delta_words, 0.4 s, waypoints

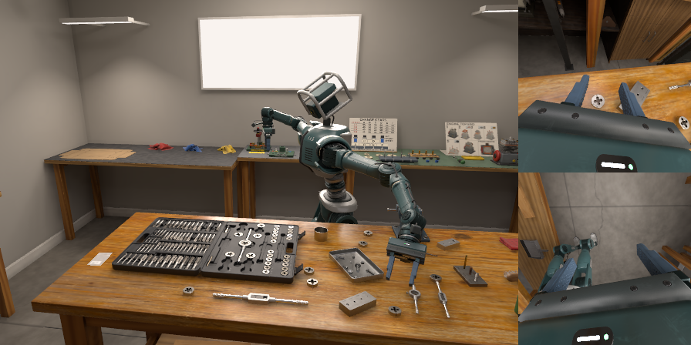R 48 515 2246, 0 100 -1, -7 1 100, 110. L 419 634 976, -41 59 -70, -87 -2 49, 54. Base. Camera 756, 0 29 96, 100 1 0

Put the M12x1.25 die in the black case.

R right 0 L left 3 down 102 away 4 tipnear 2 ccw 6 tipleft 1 B500500500
